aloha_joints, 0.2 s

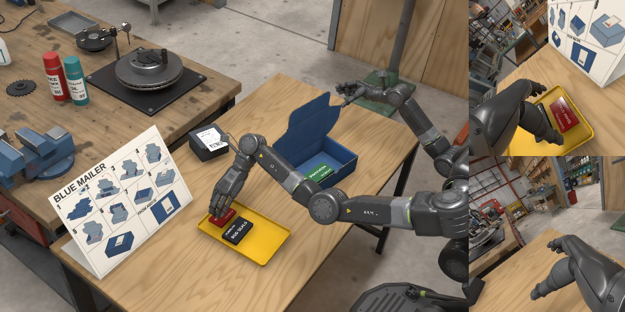R joints 28 13 4 100 18 -57 68, 638 -263 961, 64 61 -47, 69 -73 0, 96, tips 15 -10 124, 21 104 125, 4 103 126, -12 104 122, -28 102 103. L joints 66 16 -24 43 -9 -100 89, 643 397 887, 6 1 -100, 2 -100 0, 96, tips 15 12 123, 21 -105 124, 4 -106 125, -13 -107 122, -28 -104 103. Torso joints 282. Base. Camera -117 1184 2093, 50 -54 -68, -74 -67 0
[1.155, 0.273, -0.418, 0.757, -0.159, -1.745, 1.551, 1.00, 0.015, 0.012, 0.123, 0.021, -0.105, 0.124, 0.004, -0.106, 0.125, -0.013, -0.107, 0.122, -0.028, -0.104, 0.103, 0.484, 0.228, 0.065, 1.744, 0.306, -0.997, 1.184, 1.00, 0.015, -0.010, 0.124, 0.021, 0.104, 0.125, 0.004, 0.103, 0.126, -0.012, 0.104, 0.122, -0.028, 0.102, 0.103, 0.282, 0.000, 0.000, 0.000]

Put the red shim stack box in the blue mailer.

[1.150, 0.261, -0.416, 0.696, -0.160, -1.694, 1.565, 1.00, 0.015, 0.012, 0.124, 0.021, -0.105, 0.124, 0.004, -0.107, 0.125, -0.013, -0.106, 0.122, -0.028, -0.104, 0.103, 0.484, 0.228, 0.065, 1.743, 0.306, -0.997, 1.184, 1.00, 0.015, -0.010, 0.124, 0.021, 0.104, 0.125, 0.004, 0.103, 0.126, -0.012, 0.104, 0.122, -0.028, 0.102, 0.103, 0.282, 0.000, 0.000, 0.000]
